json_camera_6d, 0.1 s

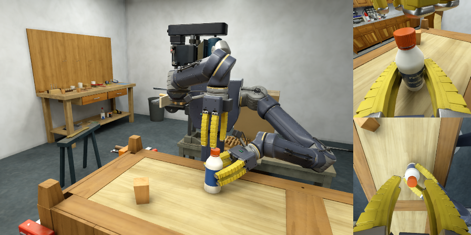R 120 78 724, -2 96 26, 52 -21 82, 55. L 119 191 750, -88 39 -28, -39 -25 89, 50. Camera 1502, 2 -96 -27
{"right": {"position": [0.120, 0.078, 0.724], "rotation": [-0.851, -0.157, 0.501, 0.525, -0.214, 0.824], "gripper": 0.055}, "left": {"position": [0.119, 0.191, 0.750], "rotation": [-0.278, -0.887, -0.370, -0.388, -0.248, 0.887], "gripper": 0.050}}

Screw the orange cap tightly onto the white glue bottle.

{"right": {"position": [0.100, 0.069, 0.718], "rotation": [-0.938, -0.135, 0.320, 0.344, -0.247, 0.906], "gripper": 0.075}, "left": {"position": [0.121, 0.191, 0.736], "rotation": [-0.262, -0.885, -0.386, -0.452, -0.241, 0.859], "gripper": 0.041}}
